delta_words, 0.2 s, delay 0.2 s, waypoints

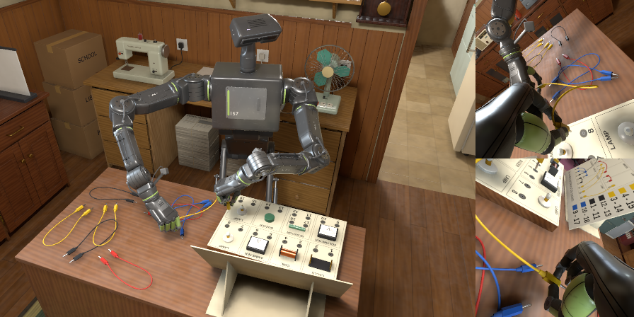R -228 1002 972, 0 100 0, 82 0 -58, 1, tips 18 34 106, 19 57 107, 7 44 65, -10 41 57, -22 41 52. L -23 901 1001, 0 100 0, 98 0 -18, 1, tips 20 -34 124, 17 -55 126, 6 -45 63, -10 -43 56, -22 -41 51. Base. Camera 1827, 1 58 82, 100 -1 0

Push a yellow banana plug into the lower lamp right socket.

R up 1 near 1 cw 1 close 1t501512494i502489495m500501498r500500499l500500500 L right 0 tipaway 0 close 1t501479492i504523490r500500500l501501501 B500500500
